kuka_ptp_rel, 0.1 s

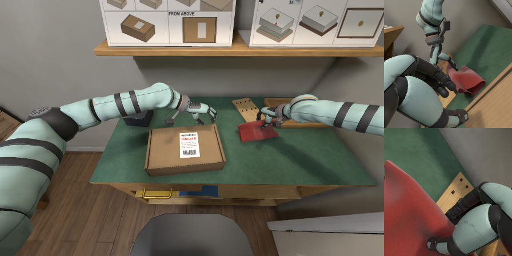R joints 78 82 -88 102 79 -35 42, 553 -326 70, 1 0 -100, 95 31 1, 21, tips 14 18 105, 13 52 106, 3 51 105. L joints 79 42 -69 92 126 -40 -32, 496 -62 144, 2 -39 -92, -3 92 -39, 29, tips 12 -19 104, 18 -60 105, 3 -60 105. Torso joints 221. Base. Head 0 43. Camera 155 -1 537, 62 0 -79, 0 -100 0

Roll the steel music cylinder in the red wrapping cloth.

R: PTP_REL {A1 0.48, A2 0.84, A3 0.33, A4 0.93, A5 -0.35, A6 -1.43, A7 2.51}
R: GRIP(5.9)
L: GRIP(28.8)
